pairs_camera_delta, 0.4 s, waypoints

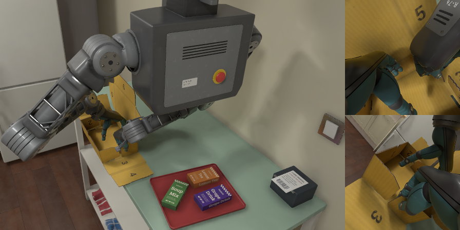R -207 144 1289, 3 69 73, -64 -54 54, 0, tips 10 40 123, 21 53 126, 5 52 123, -13 49 122. L -255 84 1331, -4 84 54, -82 28 -50, 89, tips 15 5 125, 21 -100 125, 4 -98 126, -13 -100 122. Base. Camera 865, 5 -84 -53

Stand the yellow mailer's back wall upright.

R: position x=+6 y=+12 z=+9 rotation rx=-0.6 ry=-0.5 rz=+0.1 thumb thumb_x=+10 thumb_y=+33 thumb_z=-17 index index_x=-2 index_y=-24 index_z=-11 middle middle_x=+0 middle_y=-7 middle_z=-3 ring ring_x=+1 ring_y=-8 ring_z=-3 | L: position x=-43 y=-79 z=-13 rotation rx=+0.3 ry=-7.2 rz=-4.5 grip=-22 thumb thumb_x=+0 thumb_y=-12 thumb_z=+0 index index_x=+0 index_y=+12 index_z=+0 middle middle_x=+0 middle_y=+11 middle_z=+0 ring ring_x=+0 ring_y=+13 ring_z=+0 | base forward=+0 left=+0 turn_left=-0.1
